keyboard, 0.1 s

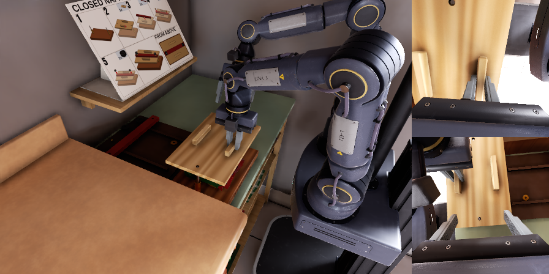R 95 465 789, -20 90 -38, -89 0 46, 95. L 92 530 652, 0 100 0, 89 0 -47, 16. Base. Camera 680, 1 61 79, 100 -1 0

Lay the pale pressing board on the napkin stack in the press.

L> f4 x8
